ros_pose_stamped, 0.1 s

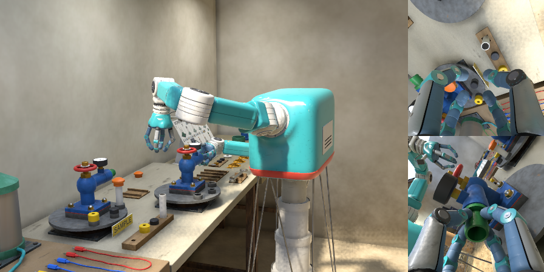R 413 2 157, -9 100 -1, -26 -4 -96, 21, tips 0 -16 123, 17 0 123, 0 19 123, -17 0 123. L 387 378 275, 14 0 -99, -94 -31 -13, 31, tips 0 22 123, 22 0 123, 0 -23 123, -23 0 123. Base. Camera -432 1677 605, 43 -88 -19, -90 -44 -2
right_pose: {position: {x: 0.4133, y: 0.0021, z: 0.1569}, orientation: {x: -0.709, y: 0.063, z: 0.125, w: 0.691}}
right_gripper: {position: 0.0210}
right_thumb: {thumb_x: 0.0000, thumb_y: -0.0158, thumb_z: 0.1227}
right_index: {index_x: 0.0170, index_y: 0.0000, index_z: 0.1227}
right_middle: {middle_x: 0.0000, middle_y: 0.0186, middle_z: 0.1226}
right_ring: {ring_x: -0.0174, ring_y: 0.0000, ring_z: 0.1226}
left_pose: {position: {x: 0.3868, y: 0.3780, z: 0.2753}, orientation: {x: -0.806, y: 0.588, z: -0.055, w: 0.040}}
left_gripper: {position: 0.0314}
left_thumb: {thumb_x: 0.0000, thumb_y: 0.0221, thumb_z: 0.1231}
left_index: {index_x: 0.0224, index_y: 0.0000, index_z: 0.1233}
left_middle: {middle_x: 0.0000, middle_y: -0.0227, middle_z: 0.1232}
left_ring: {ring_x: -0.0228, ring_y: 0.0000, ring_z: 0.1230}
base: {forward: 0.0000, left: 0.0000, turn_left: 0.000}

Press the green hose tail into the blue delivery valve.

right_pose: {position: {x: 0.4130, y: 0.0030, z: 0.1567}, orientation: {x: -0.709, y: 0.062, z: 0.125, w: 0.691}}
right_gripper: {position: 0.0092}
right_thumb: {thumb_x: 0.0000, thumb_y: -0.0168, thumb_z: 0.1227}
right_index: {index_x: 0.0180, index_y: 0.0000, index_z: 0.1227}
right_middle: {middle_x: 0.0000, middle_y: 0.0196, middle_z: 0.1226}
right_ring: {ring_x: -0.0184, ring_y: 0.0000, ring_z: 0.1226}
left_pose: {position: {x: 0.3868, y: 0.3782, z: 0.2752}, orientation: {x: -0.806, y: 0.588, z: -0.055, w: 0.040}}
left_gripper: {position: 0.0315}
left_thumb: {thumb_x: 0.0000, thumb_y: 0.0218, thumb_z: 0.1234}
left_index: {index_x: 0.0223, index_y: 0.0000, index_z: 0.1226}
left_middle: {middle_x: 0.0000, middle_y: -0.0228, middle_z: 0.1232}
left_ring: {ring_x: -0.0227, ring_y: 0.0000, ring_z: 0.1230}
